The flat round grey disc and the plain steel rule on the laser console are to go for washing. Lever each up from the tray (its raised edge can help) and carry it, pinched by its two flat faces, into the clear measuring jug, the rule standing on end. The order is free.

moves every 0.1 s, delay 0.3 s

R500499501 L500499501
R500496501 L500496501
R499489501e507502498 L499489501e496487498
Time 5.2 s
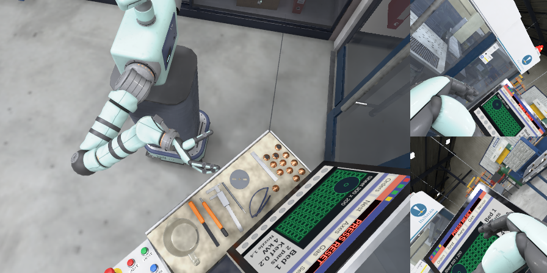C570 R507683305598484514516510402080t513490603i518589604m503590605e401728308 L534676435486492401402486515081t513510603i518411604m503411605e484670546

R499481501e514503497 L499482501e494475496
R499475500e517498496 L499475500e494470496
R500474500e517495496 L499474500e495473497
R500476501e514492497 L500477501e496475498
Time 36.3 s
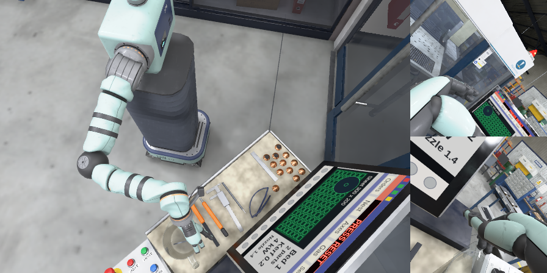C570 R496733250504599490538489408000t558571575i518545581m504551587e416708301 L534655435486493401402486515081t513510603i518411604m503411605e480642543

R543506528495494496500t497502499
R541512530496494496500
R539516531496495497500
R538519531495495497500
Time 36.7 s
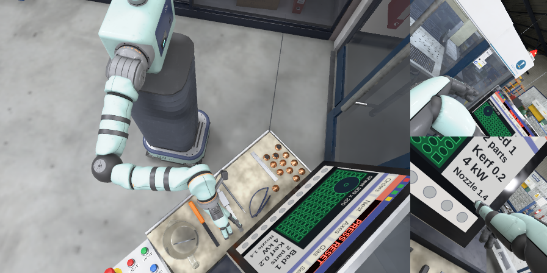C570 R517733261509598483544481412000t555580568i519558583m504560588e428705298 L534655435486493401402486515081t513510603i518411604m503411605e480642542

R537520532495494496500
R537520532496494496500
R537520532496495497500
R536520531495495497500
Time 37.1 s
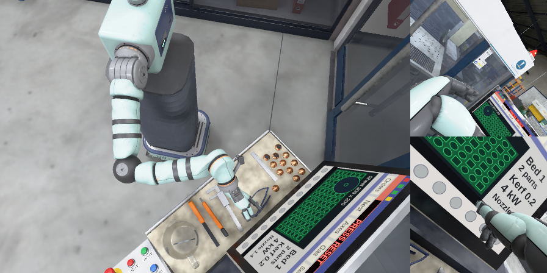C570 R535742273515596477550473417000t553580567i519559584m504560588e441714299 L534655435486493401402486515081t513510603i518411604m503411605e480642542

R536521531495495497500
R535522531496495497500
R534524530496495497500
R532526528497496497500
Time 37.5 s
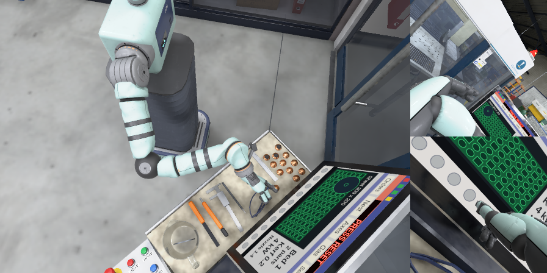C570 R551751287520594472554465424000t554580567i519559584m504560588e454726305 L534655435486492401402486515081t513510603i518411604m503411605e480642542

R529529525498497498500
R524530520498498498500e522509518
R517529512
R509527505499499499500
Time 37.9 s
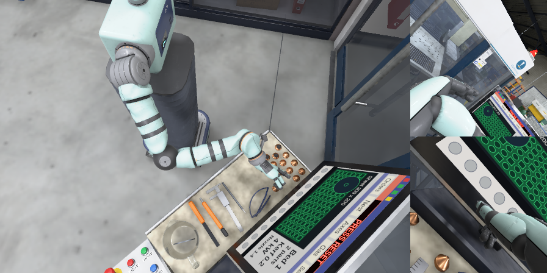C570 R567763299526591469558460429000t554580567i519559584m504560588e467734314 L534655435486492401402486515081t513510603i518411604m503411605e480642542

R504519501
R500512498
R499505499
hold
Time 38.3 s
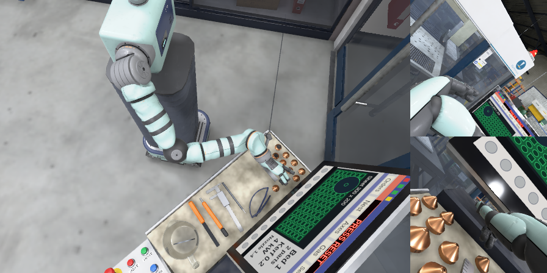C570 R574776304527590467558457431000t554580567i519559584m504560588e474738321 L535655436486492401402486515081t513510603i518411604m503411605e480642543

hold
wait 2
R498499499
hold
hold
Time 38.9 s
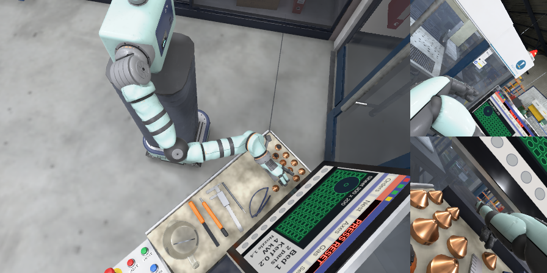C570 R574778304528590467558457431000t554580567i519559584m504560588e475739322 L534655436486492401402486515081t513510603i518411604m503411605e480642543

R499498500
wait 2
R498506500501500500500
R497513500
R498513500
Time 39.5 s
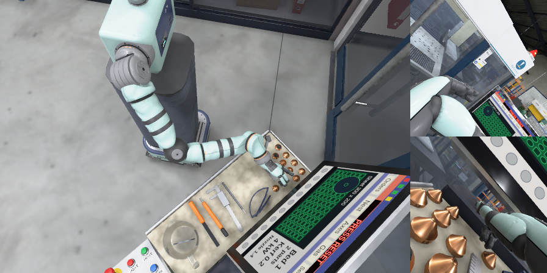C570 R574778303528590467558457431000t554580567i519559584m504560588e475739322 L534655435486492401402486515081t513510603i518411604m503411605e480642543

R498508501
R495504506
R491503511
R489502513m500498502
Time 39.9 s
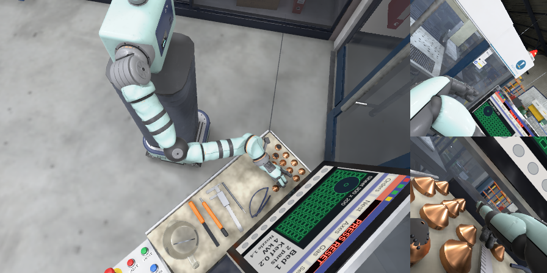C570 R574783303528591468558458431000t554580567i519559584m504561587e475740323 L534655436486492401402486515081t513510603i518411604m503411605e480642543

R489502514e492504499
R491502515m500497502
R493502514
R495500511501499501500i500496498m500496501
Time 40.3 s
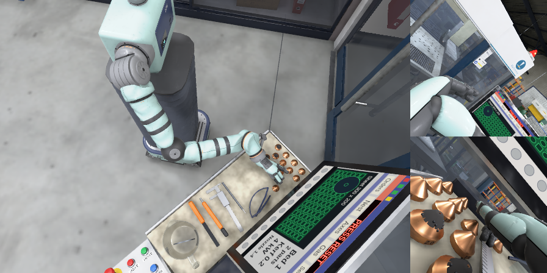C570 R570783307528590467558457431000t554580567i519559584m504563587e472742323 L534655436486492401402486515081t513510603i518411604m503411605e480642543

R496497508i500496498m500496499
R496493507
R496489507t498501500
R496484506t497502500i500495498
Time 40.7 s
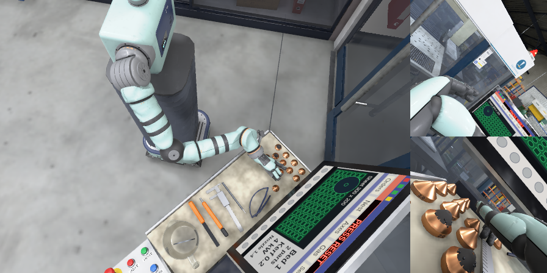C570 R569783310527591468559458431000t554580567i519565586m504566589e470743323 L535655435486493401402486515081t513510603i518411604m503411605e480642543

R497481505t495502499i500495497
R496479505t496502499i500495497
R495476506t497501499m501494497
R494474508t497501499i500498499
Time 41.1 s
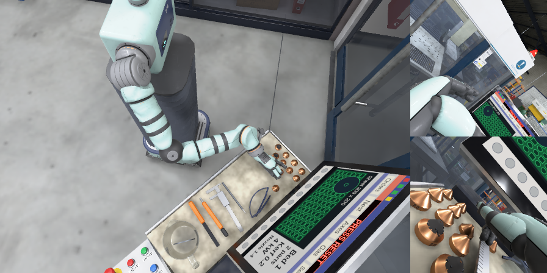C570 R568778311527591468559458431000t552582567i519559584m504568591e470743322 L534655435486492401402486515081t513510603i518411604m503411605e479642543

R492473511i500498499m500494497e499498498
R490473513m500495498e499499498
R488473515e498502501
R487475516e498504503
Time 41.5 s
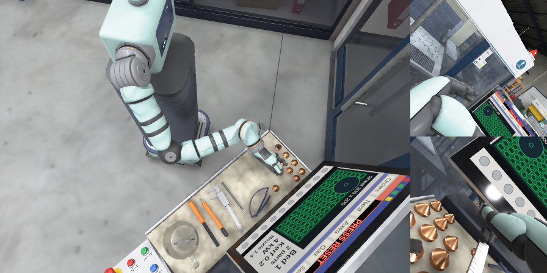C570 R567769313527591469559458431000t547583565i519555581m504569591e469742321 L535655435486493401402486515081t513510603i518411604m503411605e480642543

R487479516t501500501m500494498e499505504
R491488511t502499501e499504503
Rt503499501
hold
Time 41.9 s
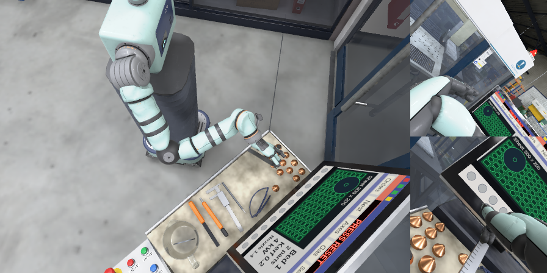C570 R562758319528591468559458431000t546584565i519554580m504570591e468742321 L534655435486492401402486515081t513510603i518411604m503411605e480642543

Rt503499500
Rt506494502
Rt503493503
Rt506492504
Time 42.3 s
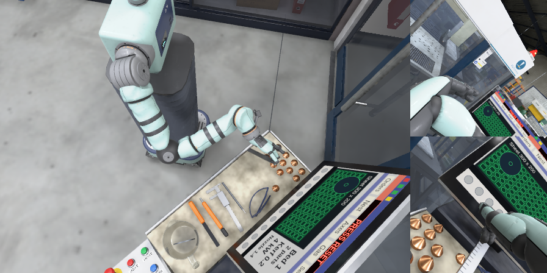C570 R561756320527591468559458431000t549583566i519554580m504570590e468743322 L534655435486492401402486515081t513510603i518411604m503411605e480642543

Rt518482506
Rt522478506
Rt520476504
Rt513476504
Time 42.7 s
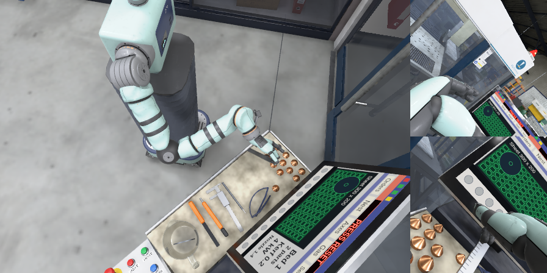C570 R561756320527591468559458431000t555575570i519554580m504570590e468743322 L534655435486492401402486515081t513510603i518411604m503411605e480642543

Rt506478505
Rt503479506
Rt501478505
Rt500479503
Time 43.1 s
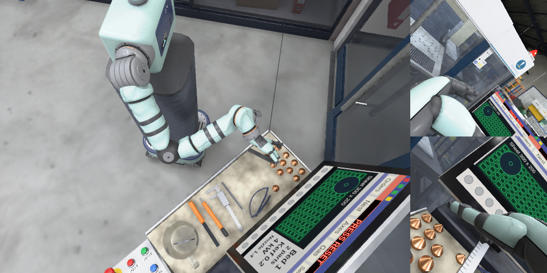C570 R561756320527591468559458431002t578547576i519554580m504570590e468743322 L534655435486492401402486515081t513510603i518411604m503411605e480642543

Rt497480505
Rt495479503
R497498504t495479501
R491491511499500499500t494482502
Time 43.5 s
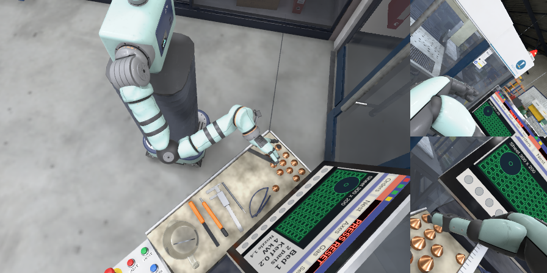C570 R561756320527591468559458431028t579521583i519554580m504570590e468743322 L534655435486492401402486515081t513510603i518411604m503411605e480642543

R485485519498500498500t495487501
R480484524497500497500t494492502
R479487525495500496500t490494505
R479492525494500495500t489496506m500495500e492511509
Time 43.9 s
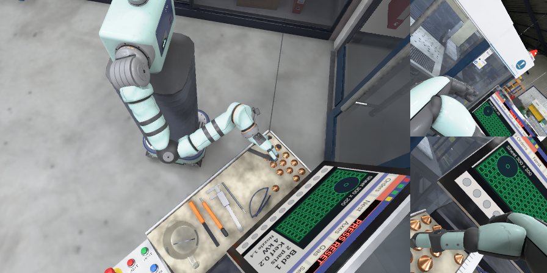C570 R559753322529590467558456432051t572498586i519554580m504570590e467744322 L534655435486493401402486515081t513510603i518411604m503411605e480642543

R480495524493500494500t487497507m500495500e491510508
R482499521493500494500t487498506e490510508
R484501518494500495500t487499506e491508507
R487503515495500496500t487499505e493506505
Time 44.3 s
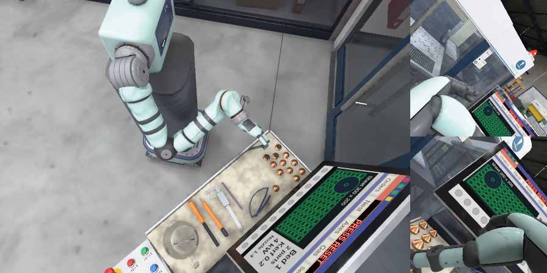C570 R551747332535585460555447436059t561490592i519554580m504569589e464749326 L534655436486492401402486515081t513510603i518411604m503411605e480642543

R490503511496500497500t486499504e495504504
R495503506t487500504
Rt486500503
Rt486500502
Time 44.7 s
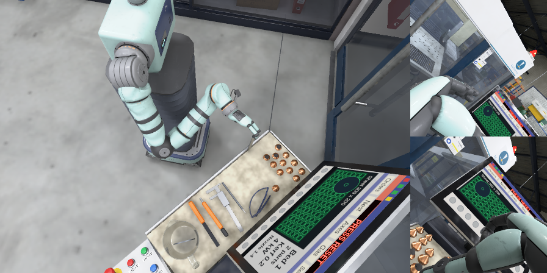C570 R544747340541577452550436441059t545488599i519554580m504567588e461752329 L534655436486492401402486515081t513510603i518411604m503411605e480642543

Rt486501502
Rt498505502
Rt488514502
Rt490523503
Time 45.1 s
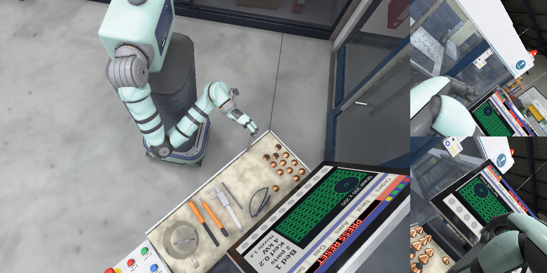C570 R544747341542576451550435442059t527488603i519554580m504567588e460753329 L534655436486492401402486515081t513510603i518411604m503411605e480642543

Rt490530502
Rt496526499
Rt499522498
hold
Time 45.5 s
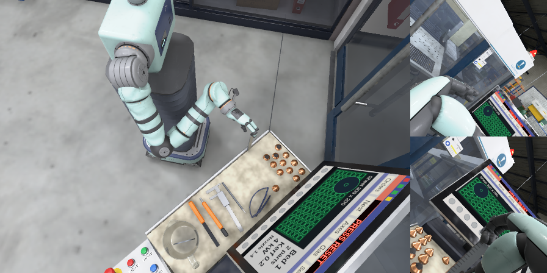C570 R544747341542576451550435442042t514506606i519554580m504567588e460753329 L534655436486492401402486515081t513510603i518411604m503411605e480642543

hold
hold
hold
R499499499
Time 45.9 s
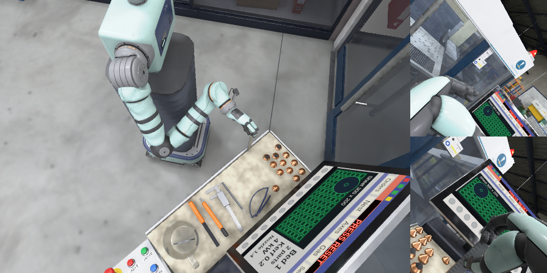C570 R544747341542576451550435442017t512531605i519554580m504567588e460753329 L534655436486492401402486515081t513510603i518411604m503411605e480642543

R498497498
R498495498
R498494498501500500500
R499495497506498500500
R500497496512495501500
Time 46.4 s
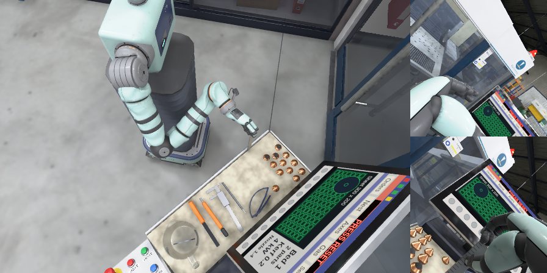C570 R543746341542577451550436442015t512532605i519554580m504565589e460753329 L534655436486492401402486515081t513510603i518411604m503411605e480642543

R500498495515494501500e493495491
R500498495515494501500
R501498495515495501500
R501499495515495500500
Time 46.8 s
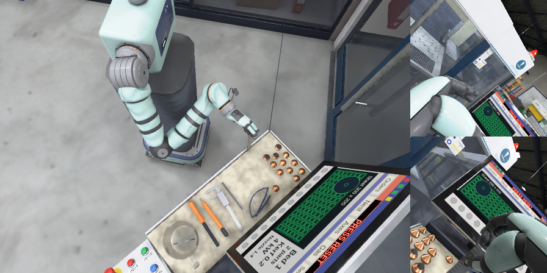C570 R544745340543581460553442438014t512532605i519554580m504564589e459752328 L534655436486492401402486515081t513510603i518411604m503411605e480642543

R501499495515495500500
R501499496516496500500e493496493
R501499496516497500500e494496494
R500499496515497500500e494497495
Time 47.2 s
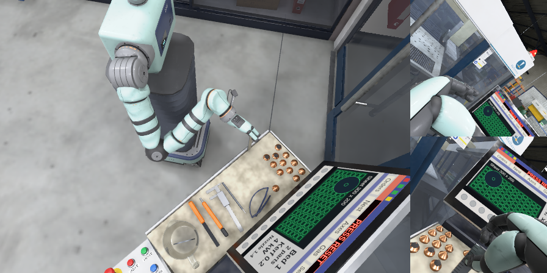C570 R544746338544588484559458431014t512532605i519554580m504564589e455751325 L534655436486492401402486515081t513510603i518411604m503411605e480642543

R500499497516498500500e493498496
R499500498515498500500
R499499499509499499500
hold
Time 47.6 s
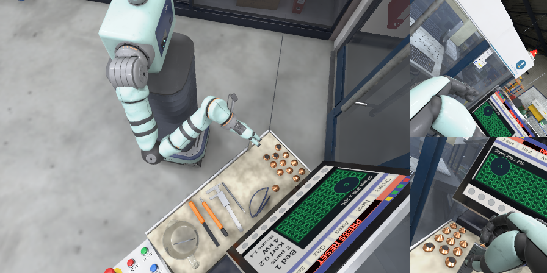C570 R545746337544590508563476426014t512532605i519554580m504564589e452749322 L534655436486492401402486515081t513510603i518411604m503411605e480642543

R499498500500500500500
hold
hold
hold
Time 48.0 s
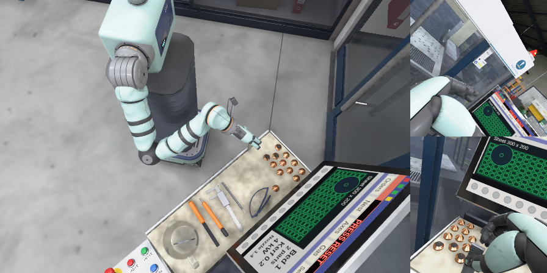C570 R545746337544587521564486424014t512532605i519554580m504564589e450749322 L534655435486492401402486515081t513510603i518411604m503411605e480642543

hold
R499500500
hold
hold
hold
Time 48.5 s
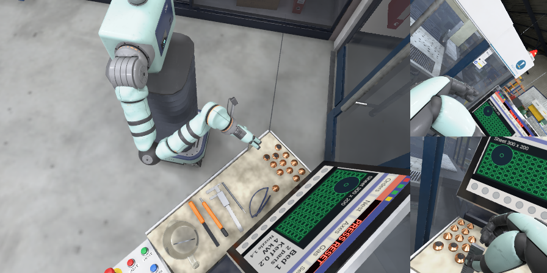C570 R545746337544587521564486425014t512532605i519554580m504564589e450749322 L534655436486492401402486515081t513510603i518411604m503411605e480642543

Ri500494502m500494503
hold
Ri499497503m500494503
Ri499501504m500493502
Ri500509505m500493502
Ri500510505m500495502
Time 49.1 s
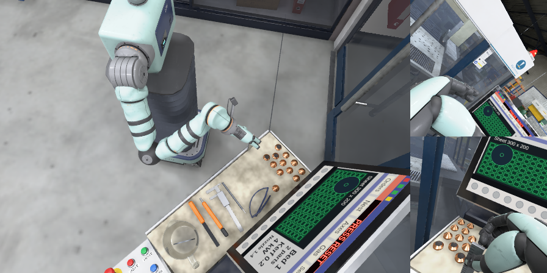C570 R545746337544587521564486425010t512532605i519550582m504560592e450749322 L534655436486492401402486515081t513510603i518411604m503411605e480642543

Ri500510505m500498503
Ri500511504m500500503
Ri501511503m500502504
Ri501511502m500502504
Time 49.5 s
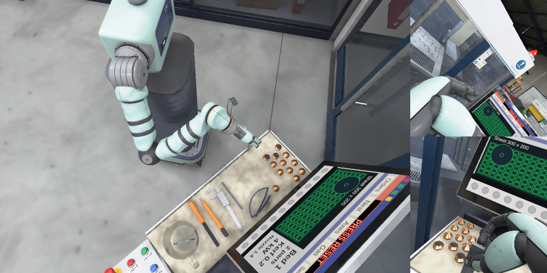C570 R545746337544587521564486425009t512532604i518556588m504553594e450749322 L534655436486492401402486515081t513510603i518411604m503411605e480642543

Ri500508502m500503504
Ri500506502m499503503
Ri500494503m500494502
Ri501494503m500494502
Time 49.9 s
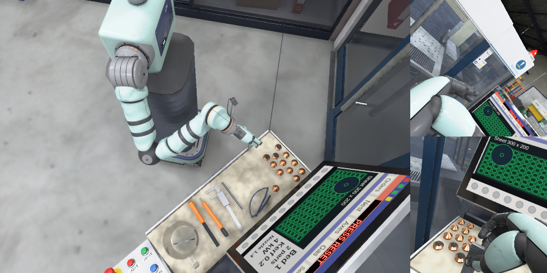C570 R545746337544587521564486425017t512532604i519569593m504554599e450749322 L534655436486492401402486515081t513510603i518411604m503411605e480642543

Ri500494503m500496502
Ri500494503m500501502
Ri500494503
Ri500494502
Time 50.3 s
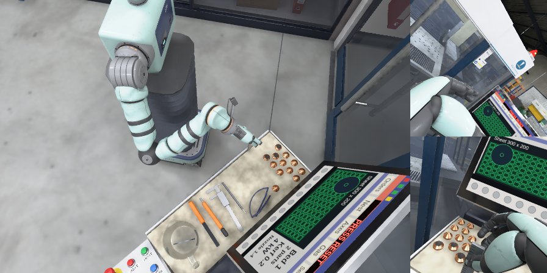C570 R545746337544587521564486425016t512532604i519569596m504552603e450749322 L534655436486492401402486515081t513510603i518411604m503411605e480642543

Ri499494502
Ri499494502
Ri499493502
Ri500493501
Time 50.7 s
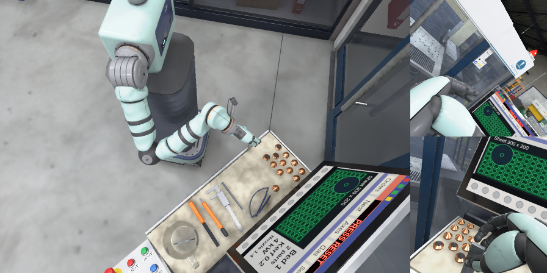C570 R545746337544587521564486425013t512532604i519563600m504552605e450749322 L534655436486492401402486515081t513510603i518411604m503411605e480642543

Ri500493501
Ri500493501
Ri499496501
hold
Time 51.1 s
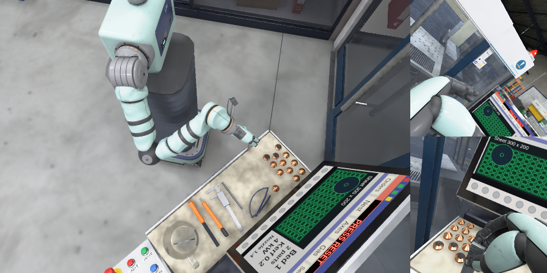C570 R545746337544587521564486425009t512532604i518555602m504552605e450749322 L534655436486492401402486515081t513510603i518411604m503411605e480642543

Ri500501501
hold
hold
Rt501504499i500497500m500496499
Ri500497500
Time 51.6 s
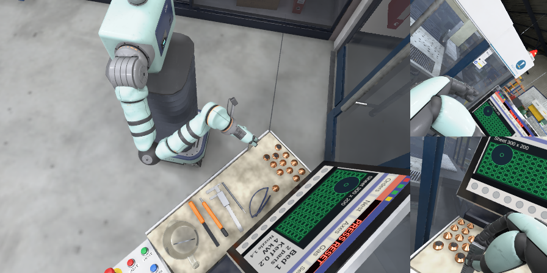C570 R545746337544587521564486425006t512532604i518550604m504552605e450749322 L534655436486492401402486515081t513510603i518411604m503411605e480642543

Rm500496499
Rt501504499i500497500m500496499
Rt501506498
Rt502507498m499497500
Rt502508497i500497499m499497500
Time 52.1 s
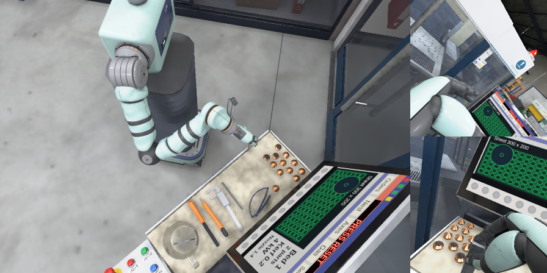C570 R545746337544587521564486425002t513534604i518549605m504549604e450749322 L534655436486492401402486515081t513510603i518411604m503411605e480642543

Ri500496499m499496499
Rt501508497i500495499m500495498
hold
hold
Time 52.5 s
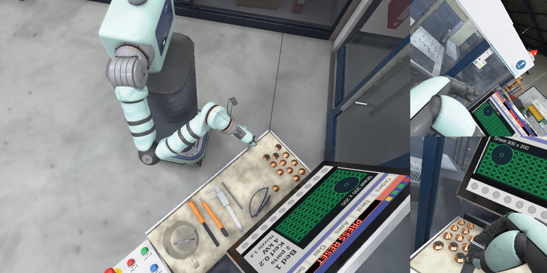C570 R545746337544587521564486425000t514535604i518548605m503548605e450749322 L534655436486492401402486515081t513510603i518411604m503411605e480642543

R500498500
R501496499
R501495498
R501494498
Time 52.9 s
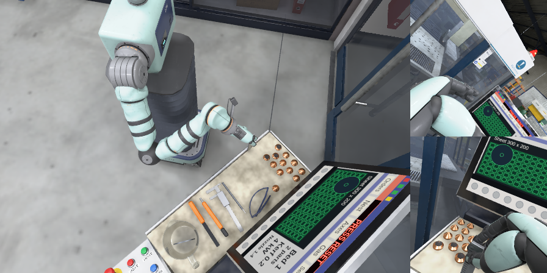C570 R545746337544587521564486425000t514535604i519548606m502547605e450749322 L534655436486492401402486515081t513510603i518411604m503411605e480642543

R501494498
R501495499
R500496500
R499497500
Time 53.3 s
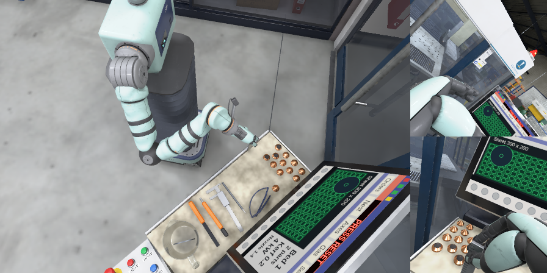C570 R546745336544587521564486425000t514535604i519548606m502547605e451748321 L534655435486492401402486515081t513510603i518411604m503411605e480642543

hold
hold
R501494498
R503488495
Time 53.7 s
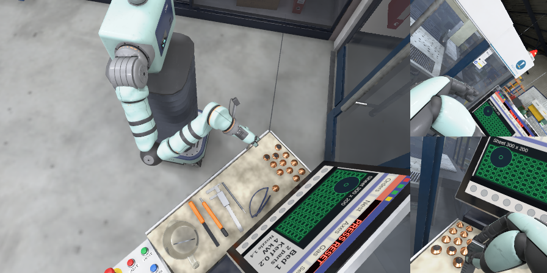C570 R546744336544587521564486425000t514535604i519548606m502546605e452748321 L534655435486492401402486515081t513510603i518411604m503411605e480642543

R505480492
R506473488
R501470483499501499500
R493469478497502497500
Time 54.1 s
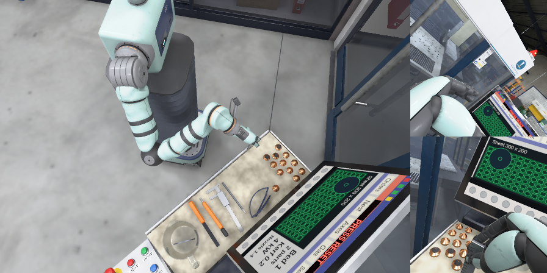C570 R547742335544587521564486425000t514535604i519548606m502546605e454747320 L534655436486492401402486515081t513510603i518411604m503411605e480642543

R481470474495503495500
R471471470493504494500
R467471468492505494500
R466472468493505494500
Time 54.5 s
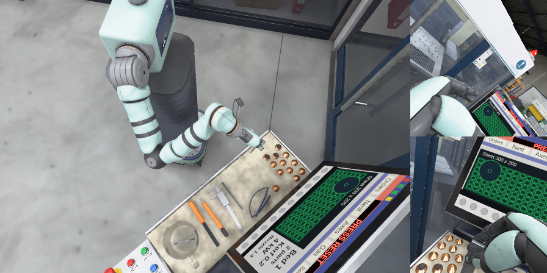C570 R548730327546587519563483424000t514535604i519548606m502546605e457741316 L535655435486492401402486515081t513510603i518411604m503411605e480642543

R466473468493505494500
R467474469492505494500
R468475468492505495500
R467477467493505495500
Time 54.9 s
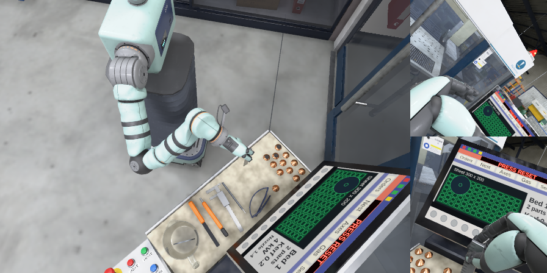C570 R535718313554584507556470423000t514535604i519548606m502546605e444737310 L534655435486492401402486515081t513510603i518411604m503411605e480642543

R466482466495505496500e476505506
R465489465497506497500
R464495464498506499500
R463499462499505500500
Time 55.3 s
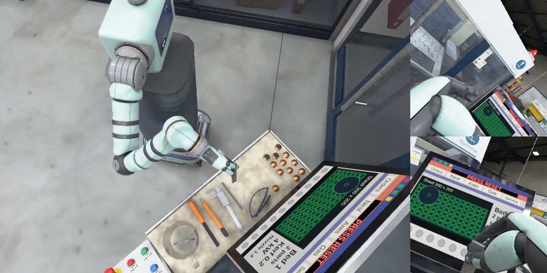C570 R521707298561579494547457423000t514535604i519548606m502546605e431736310 L534655435486492401402486515081t513510603i518411604m503411605e480642543

R463501462500505500500
R464502462500506500500
R464501463499506500500e488504508
R464501463499505500500e491503506
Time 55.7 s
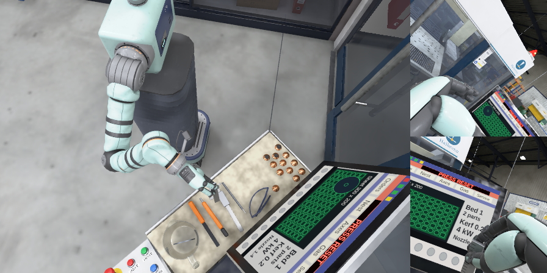C570 R505705282563577487541454421000t514535604i519548606m502546605e421738314 L534655435486492401402486515081t513510603i518411604m503411605e480642543

R466501464500505501500e492500503
R469500468500505500500
R477500476500504500500
R486500485
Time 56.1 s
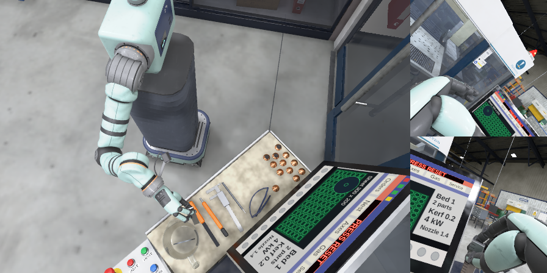C570 R489706265562577483534454418000t514535604i519548606m502546605e414740317 L534655435486492401402486515081t513510603i518411604m503411605e480642543

R494499494
R498498499
R500498501499501500500
R501498502
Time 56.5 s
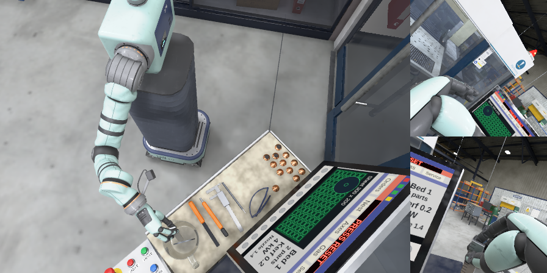C570 R479706253561577480531454416000t514535604i519548606m502546605e412739317 L534655435486493401402486515081t513510603i518411604m503411605e480642543

hold
hold
hold
hold
